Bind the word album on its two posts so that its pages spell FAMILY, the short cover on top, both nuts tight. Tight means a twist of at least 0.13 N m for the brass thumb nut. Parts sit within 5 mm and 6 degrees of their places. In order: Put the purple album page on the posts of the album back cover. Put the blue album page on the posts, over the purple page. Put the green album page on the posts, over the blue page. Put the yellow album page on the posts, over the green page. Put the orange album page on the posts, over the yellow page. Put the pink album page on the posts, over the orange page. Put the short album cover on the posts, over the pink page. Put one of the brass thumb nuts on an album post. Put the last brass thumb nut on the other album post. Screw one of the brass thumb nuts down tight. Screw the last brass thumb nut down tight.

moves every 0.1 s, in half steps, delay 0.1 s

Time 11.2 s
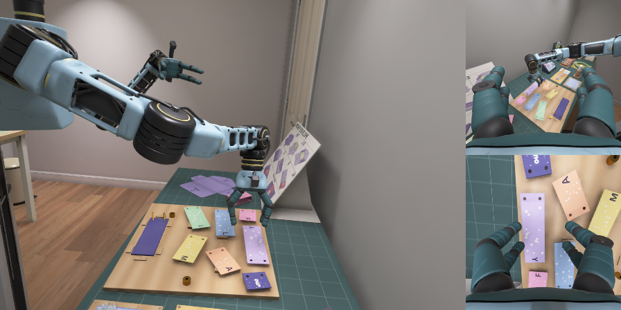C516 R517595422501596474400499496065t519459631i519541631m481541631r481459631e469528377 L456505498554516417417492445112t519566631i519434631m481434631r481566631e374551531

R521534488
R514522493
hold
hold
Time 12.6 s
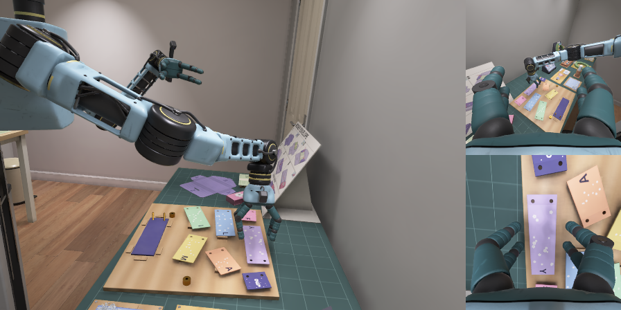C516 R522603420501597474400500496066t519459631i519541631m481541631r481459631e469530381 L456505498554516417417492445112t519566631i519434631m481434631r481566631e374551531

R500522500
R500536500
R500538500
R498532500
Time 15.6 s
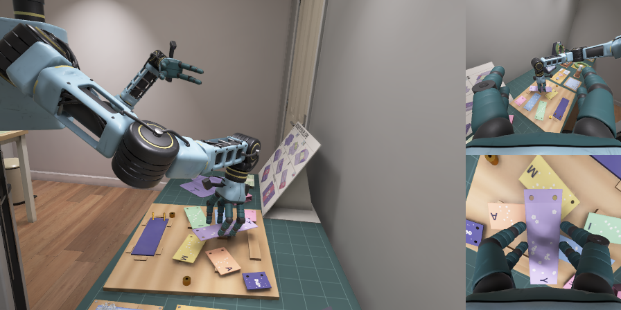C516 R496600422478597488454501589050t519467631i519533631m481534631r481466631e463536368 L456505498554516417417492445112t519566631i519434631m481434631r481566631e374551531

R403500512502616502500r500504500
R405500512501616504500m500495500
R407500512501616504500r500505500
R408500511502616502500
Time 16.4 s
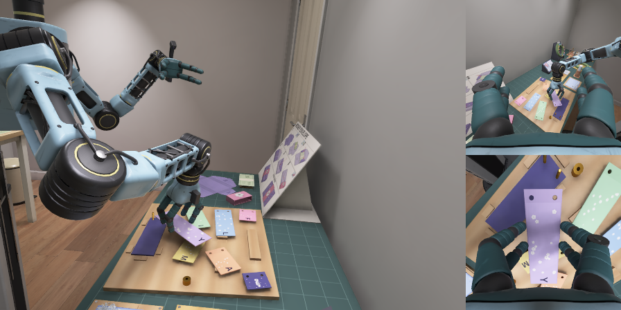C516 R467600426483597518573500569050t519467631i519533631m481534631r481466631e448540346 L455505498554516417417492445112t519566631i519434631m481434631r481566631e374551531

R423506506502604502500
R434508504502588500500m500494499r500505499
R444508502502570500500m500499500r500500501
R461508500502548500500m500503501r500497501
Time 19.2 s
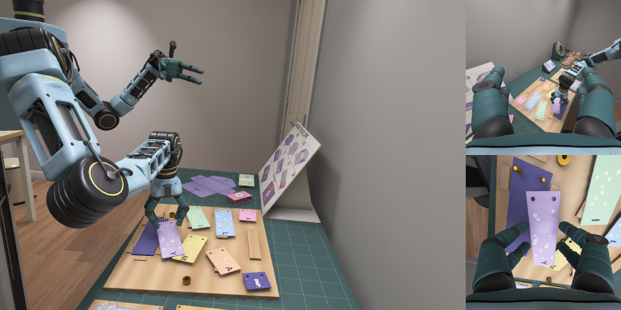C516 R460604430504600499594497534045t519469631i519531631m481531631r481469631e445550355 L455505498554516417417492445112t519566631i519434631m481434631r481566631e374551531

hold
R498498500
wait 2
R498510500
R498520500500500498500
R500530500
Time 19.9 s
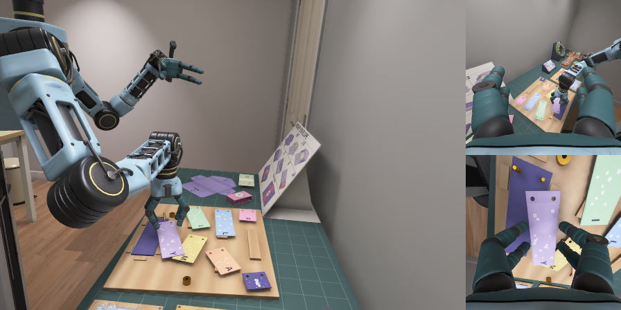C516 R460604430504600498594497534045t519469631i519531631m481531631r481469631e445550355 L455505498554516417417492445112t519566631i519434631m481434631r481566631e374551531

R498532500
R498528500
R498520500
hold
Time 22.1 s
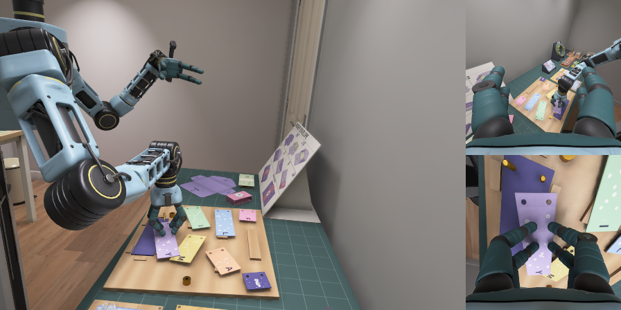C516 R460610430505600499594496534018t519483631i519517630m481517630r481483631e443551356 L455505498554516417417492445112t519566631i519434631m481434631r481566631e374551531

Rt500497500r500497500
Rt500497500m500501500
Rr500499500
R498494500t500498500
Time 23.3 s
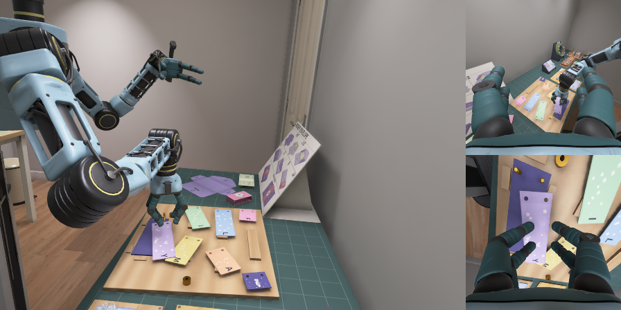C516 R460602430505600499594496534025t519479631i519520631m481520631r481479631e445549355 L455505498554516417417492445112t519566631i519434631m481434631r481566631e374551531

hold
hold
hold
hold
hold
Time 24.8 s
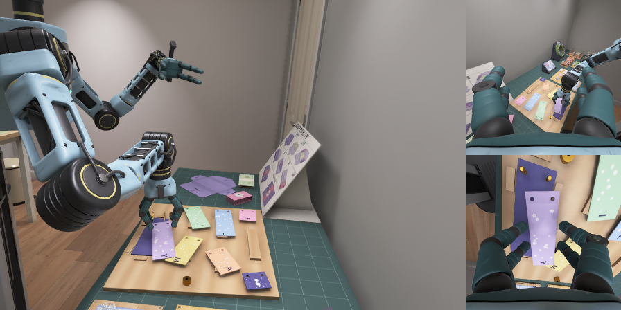C516 R456604428505600500596495528046t519469631i519531631m481531631r481469631e442550353 L455505498554516417417492445112t519566631i519434631m481434631r481566631e374551531

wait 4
R500508500
R500520500
R498530500
R498534500
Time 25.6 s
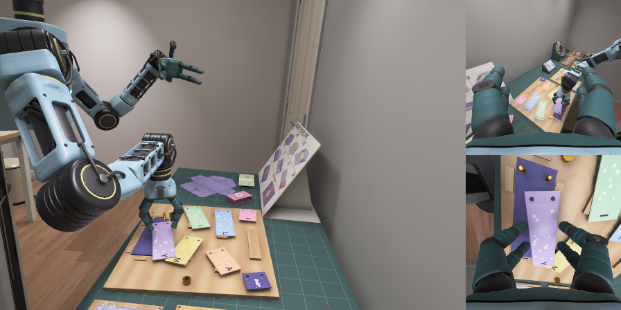C516 R457605428505600500596495527046t519469631i519531631m481531631r481469631e442550353 L455505498554516417417492445112t519566631i519434631m481434631r481566631e374551531

R498528500
R498518500
hold
hold
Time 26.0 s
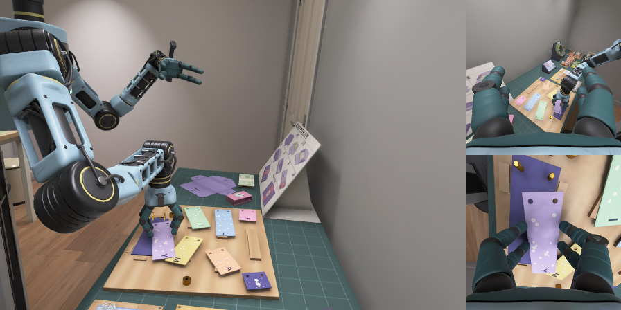C516 R457610428505600500596495528046t519469631i519531631m481531631r481469631e441551353 L455505498554516417417492445112t519566631i519434631m481434631r481566631e374551531

hold
hold
Rt500511500i500489500m500489500r500511500
Rt500508498i500487497m500487497r500513497
Rt500503500i500496500m500496500r500504500
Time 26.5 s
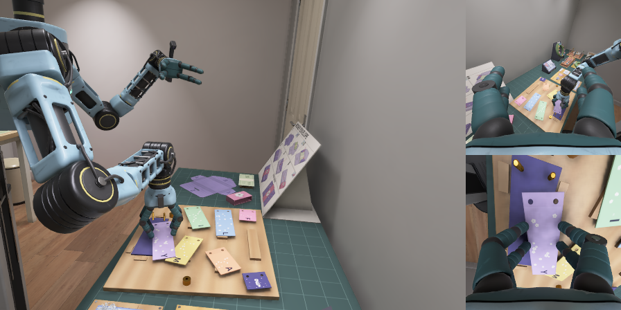C516 R456610428505600500596495528037t519474631i519527631m481527631r481473631e441551353 L455505498554516417417492445112t519566631i519434631m481434631r481566631e374551531

Rt500504499i500493498m500493498r500507498
Rt500518494i500474490m500473490r500527490
Rt500530487i500457477m500457477r500543477
Rt500535483i500451469m500451469r500549469
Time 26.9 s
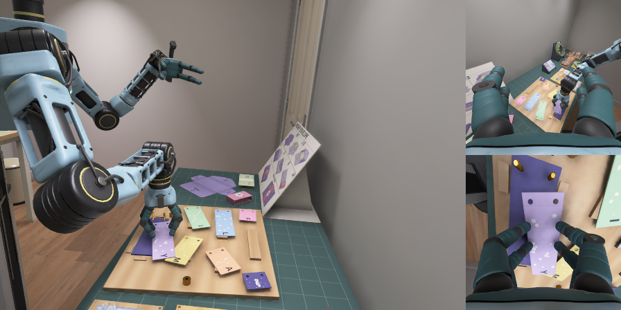C516 R456610428505600500596495528036t519474631i519526631m481526631r481474631e441551353 L455505498554516417417492445112t519566631i519434631m481434631r481566631e374551531

hold
Rt500512495i500472481m500472481r500535476
Rt500484509i500515507m500519509r500487506
hold
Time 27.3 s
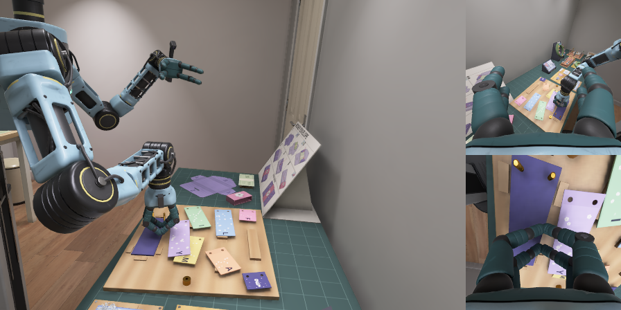C516 R456610428505600500596495528000t519495624i519505625m481502623r481493626e441551353 L455505498554516417417492445112t519566631i519434631m481434631r481566631e374551531

Rt500486506
hold
R498496500
R498490500
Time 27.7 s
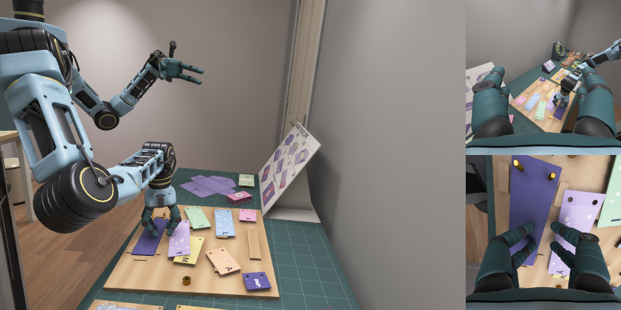C516 R456610428505600500596495527023t519480631i519519631m481519631r481481631e441551353 L455505498554516417417492445112t519566631i519434631m481434631r481566631e374551531

R498476500i500501500
R498460498
R498452500
R498452500
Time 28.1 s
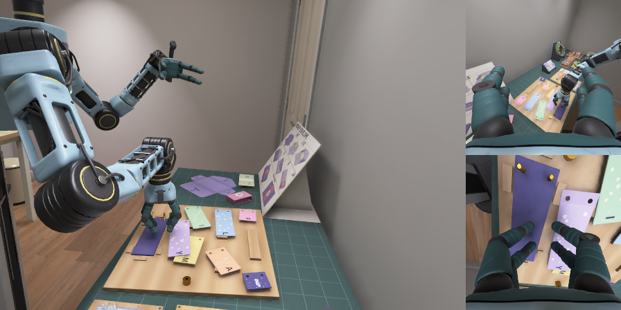C516 R456606428505600500596495527024t519480631i519520631m481520631r481480631e442550353 L455505498554516417417492445112t519566631i519434631m481434631r481566631e374551531

R498462500
R500474498
hold
hold
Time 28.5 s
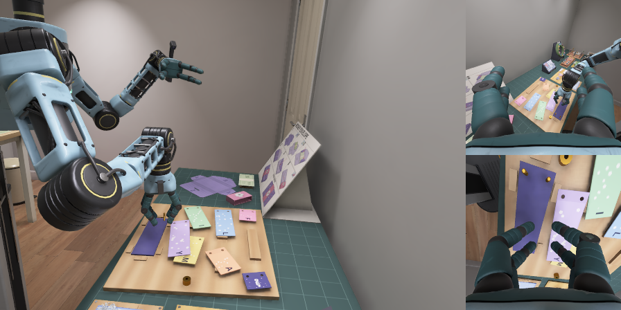C516 R456600428505600500596495528024t519480631i519520631m481520631r481480631e443549353 L455505498554516417417492445112t519566631i519434631m481434631r481566631e374551531

R498498500
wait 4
R502500500506502501500t500493500i500507500m500507500r500493500
R507502504512504503500t500481500i500519500m500519500r500481500
R521506509521508505500t500482500i500519500m500519500r500481500
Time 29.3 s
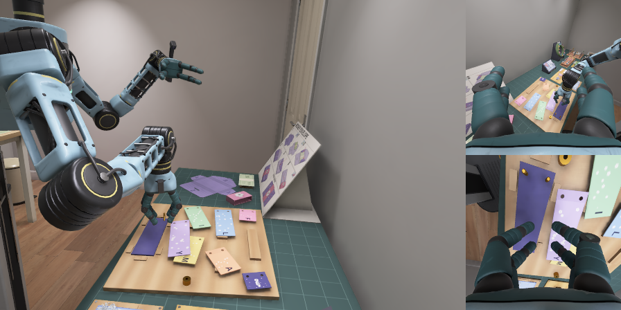C516 R457600428505600500596495527027t519478631i519521631m481521631r481479631e443549353 L455505498554516417417492445112t519566631i519434631m481434631r481566631e374551531

R534510514530510504500
R541512517534510505500
R545514518532510505500
R539512517526510504500t500499500
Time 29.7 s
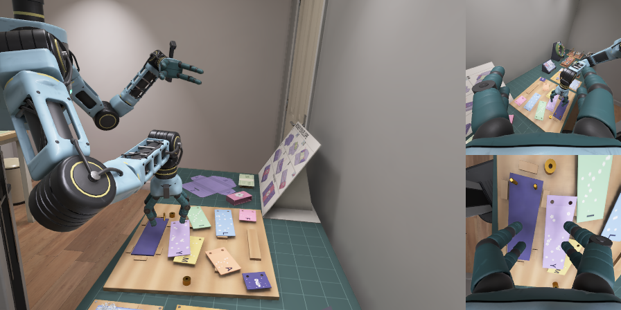C516 R461601431502599514597495522062t519461631i519539631m481539631r481461632e442547349 L455505498554516417417492445112t519566631i519434631m481434631r481566631e374551531

R534510514520508502500
R521506509
R511504505506502499500
hold
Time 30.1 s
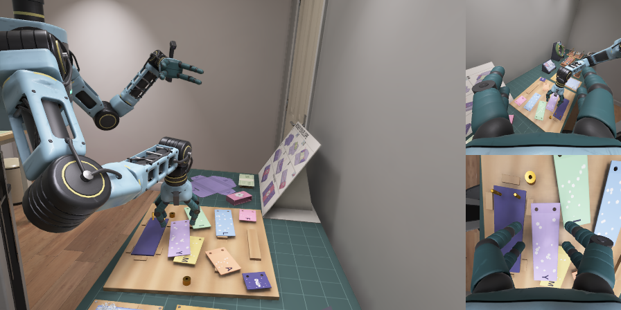C516 R467603434501597526598495517064t519460631i519540631m481540631r481460631e441547347 L456505498554516417417492445112t519566631i519434631m481434631r481566631e374551531

hold
hold
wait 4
R499502496
R502508492
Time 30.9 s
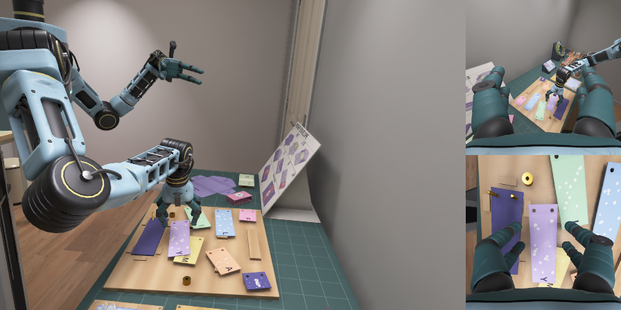C516 R468603434501596527598494517064t519460631i519540631m481540631r481460631e441547347 L456505498554516417417492445112t519566631i519434631m481434631r481566631e374551531

R502516490
R502522490
R500526492
R499526496
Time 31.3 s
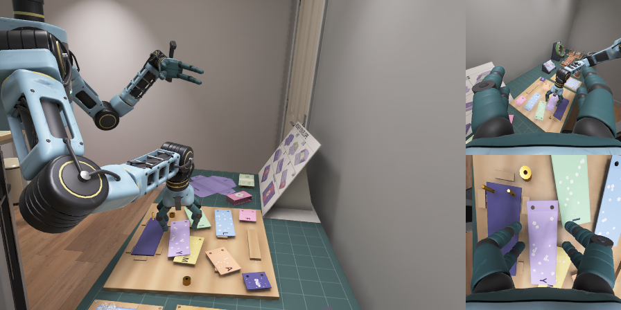C516 R468606433501596527598494517064t519460631i519540631m481540631r481460631e440547347 L456505498554516417417492445112t519566631i519434631m481434631r481566631e374551531

R498522498
R498516500
hold
hold
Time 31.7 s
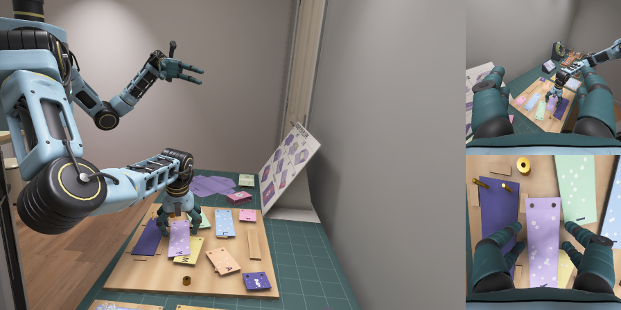C516 R468610432501596527598494517064t519460631i519540631m481540631r481460631e439548347 L456505498554516417417492445112t519566631i519434631m481434631r481566631e374551531

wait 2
Rt500505500i500495500m500495500r500504500
hold
Rt500505500m500495500r500505500
Rt500505500i500495500m500495500r500505500
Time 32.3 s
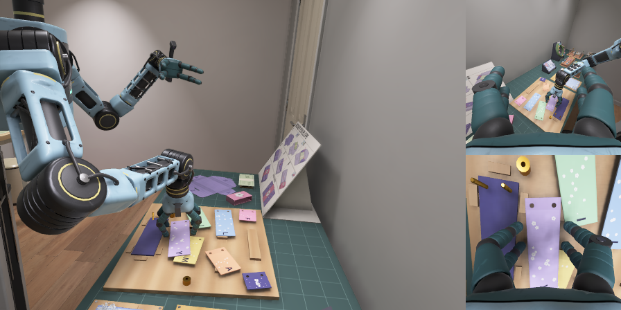C516 R468610432501596527598494517060t519462631i519538631m481538631r481462631e439548347 L455505498554516417417492445112t519566631i519434631m481434631r481566631e374551531

Rt500501500i500499500m500499500r500501500
Rt500508499i500488498m500488498r500512498
Rt500515496i500476494m500475494r500524494
Rt500520494i500469490m500468490r500532490
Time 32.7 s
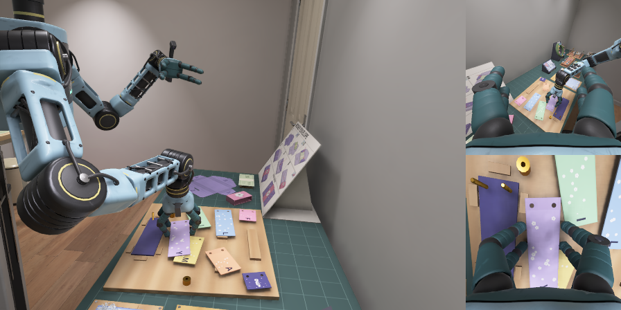C516 R468610432501596527598494517049t519468631i519533631m481534631r481466631e439548347 L455505498554516417417492445112t519566631i519434631m481434631r481566631e374551531

R498498500t500495501i500507501m500500501r500500501
R498494500i500517504m500503501r500497501
R498488500m500503501
R498482500m500502501
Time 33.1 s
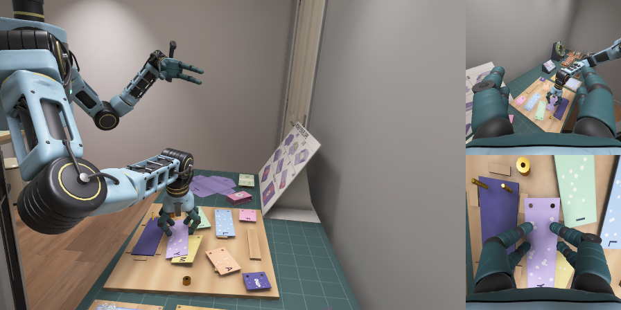C516 R468610432501596527598494517033t519473630i519522629m481531631r481470631e439548347 L455505498554516417417492445112t519566631i519434631m481434631r481566631e374551531

R498476500m500501500
R496474499
R490472498500502500500m500499500
R480468498502508502500
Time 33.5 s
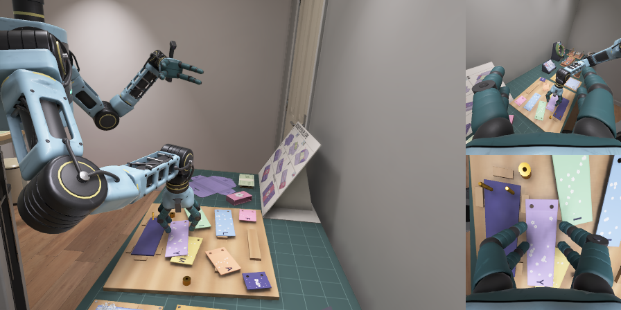C516 R468606432501596527598494517047t519468631i519531631m481532631r481468631e440547346 L456505498554516417417492445112t519566631i519434631m481434631r481566631e374551531

R458470495503514507500
R428478492502520509500
R410490491504520509500
R410500491503518507500
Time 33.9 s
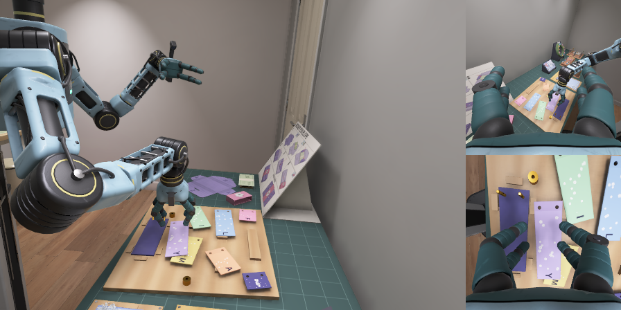C516 R463602432501596528599496510047t519468631i519532631m481531631r481468631e439545344 L456505498554516417417492445112t519566631i519434631m481434631r481566631e374551531

R428504492503512507500
R452504494
R474504496
hold
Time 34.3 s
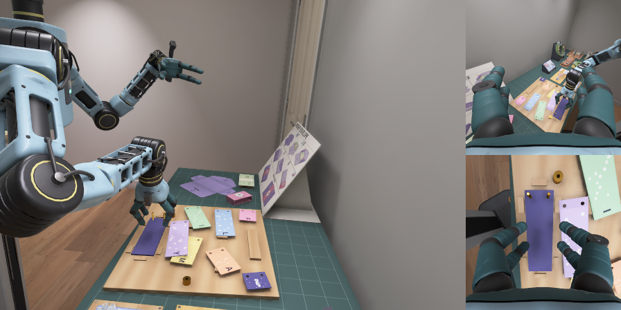C516 R450602430500596529600500502047t519468631i519532631m481531631r481468631e434545340 L455505498554516417417492445112t519566631i519434631m481434631r481566631e374551531

R496500499500500500500
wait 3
R498500500
hold
hold
R504500501500498498500t500492500i500508500m500509500r500492500
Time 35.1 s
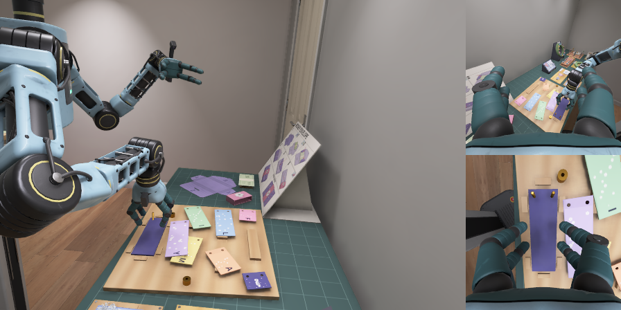C516 R449602430499596529600500502047t519468631i519532631m481531631r481468631e433545339 L456505498554516417417492445112t519566631i519434631m481434631r481566631e374551531

R512500501498496498500
R532502503497492495500i500507500
R554504504497488493500
R571506505498486491500t500499500
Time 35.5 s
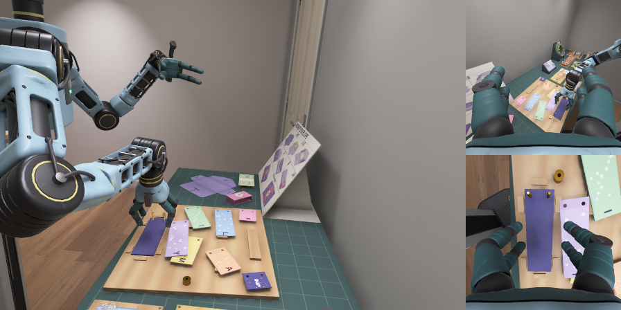C516 R452603430500596528600499504062t519461631i519539631m481539631r481461631e434545340 L455505498554516417417492445112t519566631i519434631m481434631r481566631e374551531

R575506504498488491500
R567506504499490494500
R553504503499492496500
R534502501
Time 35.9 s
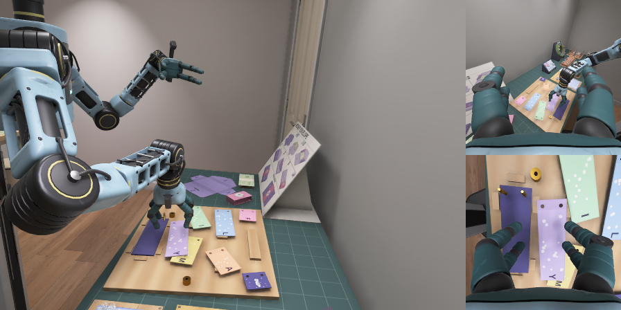C516 R464604431501596528599495511063t519460631i519539631m481540631r481460631e438546343 L456505498554516417417492445112t519566631i519434631m481434631r481566631e374551531

R520500500
hold
R502498500500500498500
hold
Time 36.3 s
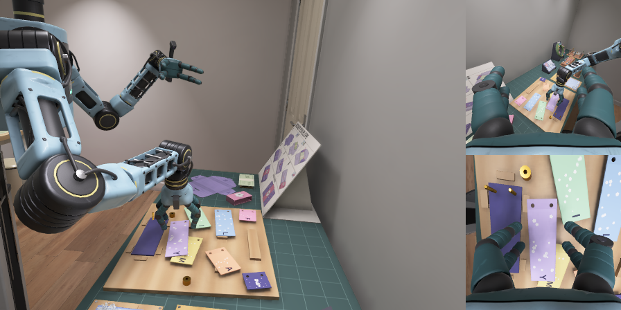C516 R468604431502596527599495513063t519460631i519539631m481540631r481460631e440546345 L455505498554516417417492445112t519566631i519434631m481434631r481566631e374551531

hold
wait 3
R498504500
R498508502
R497516503
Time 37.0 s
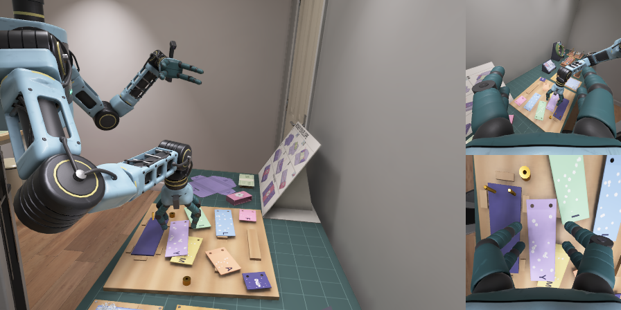C516 R468604432502596527599494513063t519460631i519539631m481540631r481460631e440546345 L456505498554516417417492445112t519566631i519434631m481434631r481566631e374551531

R497520503
R498526502
R498526500
R498522500498500500500
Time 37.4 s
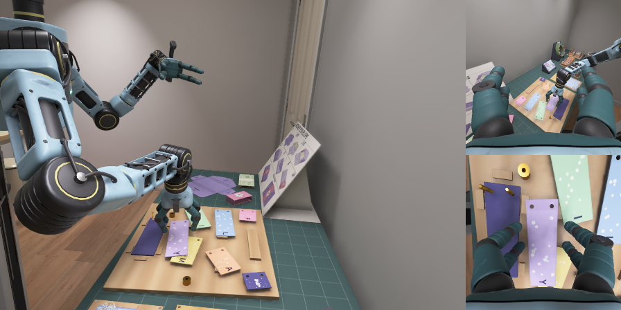C516 R468607432502596527599494513063t519460631i519539631m481540631r481460631e439547346 L456505498554516417417492445112t519566631i519434631m481434631r481566631e374551531

R498516500
hold
hold
hold
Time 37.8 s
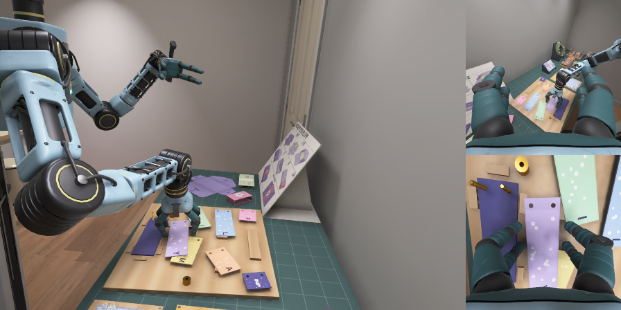C516 R468610432502596527599494513063t519460631i519539631m481540631r481460631e439548347 L455505498554516417417492445112t519566631i519434631m481434631r481566631e374551531

Rt500505500i500495500m500496500r500505500
hold
Rt500505500i500495500m500496500
R500502500i500497500m500496500r500505500
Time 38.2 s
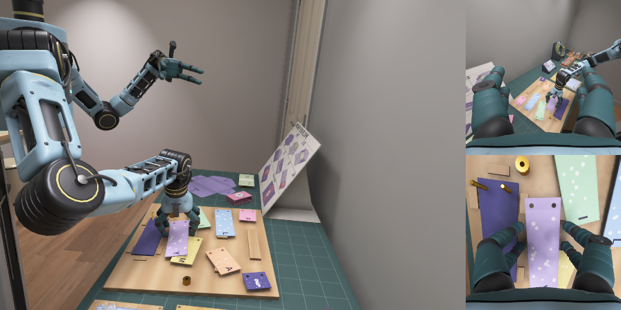C516 R468610432502596526599495513055t519464631i519536631m481537631r481461631e439548347 L455505498554516417417492445112t519566631i519434631m481434631r481566631e374551531

hold
Rt500501500i500498500m500499500r500502500
R502498500502500502500t500505499i500493499m500494499r500508499
R504492501502500509500t500506499i500491498m500492498r500510499
R508490502503500513500t500499500i500501500m500499500r500505500
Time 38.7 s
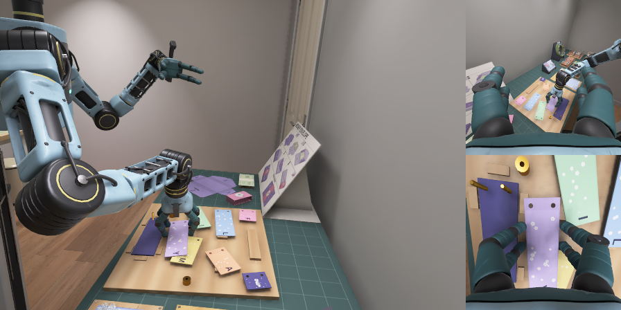C516 R468610432501596526599495513046t519469631i519531631m481533631r481464631e439548347 L455505498554516417417492445112t519566631i519434631m481434631r481566631e374551531

R515488505504500517500m500501500
R521492509503500515500
R524498511
R521502509
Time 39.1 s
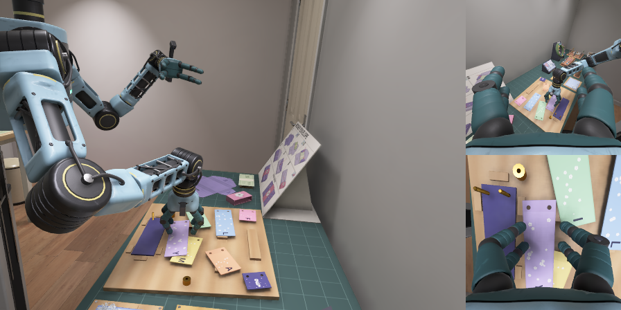C516 R470609433493596528599504513050t519467631i519533631m481533631r481467631e440548349 L455505498554516417417492445112t519566631i519434631m481434631r481566631e374551531

R513504507
R505504503
hold
Rr500501500
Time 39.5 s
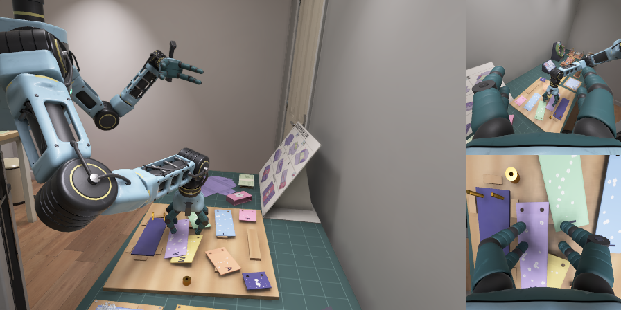C516 R473609434491596528599505513051t519466631i519533631m481533631r481466631e442549351 L455505498554516417417492445112t519566631i519434631m481434631r481566631e374551531

hold
hold
R500496500
R498490500
R491486496497502495500
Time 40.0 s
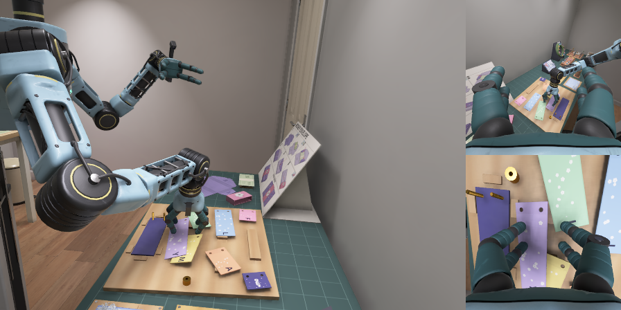C516 R473610434491596528599505513051t519466631i519533631m481533631r481465631e442549352 L455505498554516417417492445112t519566631i519434631m481434631r481566631e374551531

R481486492493502492500
R472490488490504492500e501492488
R470496487488502491500
R476498489489502494500
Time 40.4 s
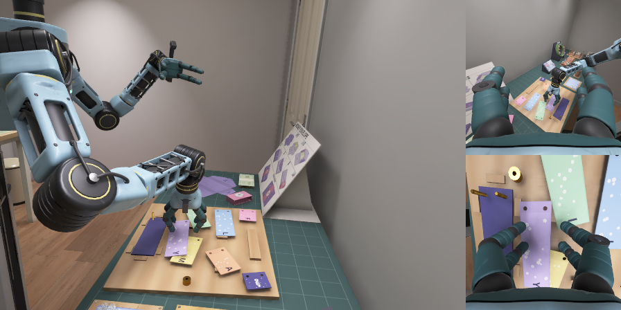C516 R471608433494597525599503512051t519466631i519533631m481533631r481467631e442549350 L456505498554516417417492445112t519566631i519434631m481434631r481566631e374551531

R485500493
hold
hold
hold
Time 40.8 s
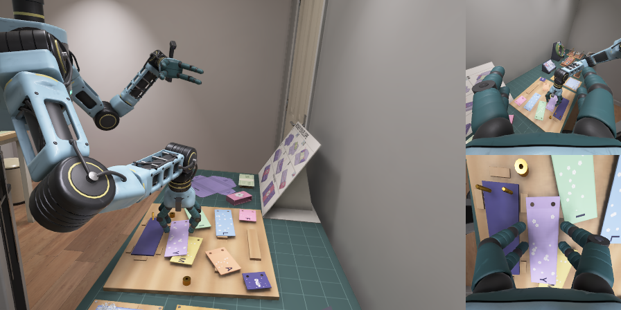C516 R468608432497598521599500511051t519466631i519533631m481533631r481467631e442548349 L455505498554516417417492445112t519566631i519434631m481434631r481566631e374551531

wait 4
Ri500495500m500507500r500493500
hold
hold
hold
Rm500501500r500499500
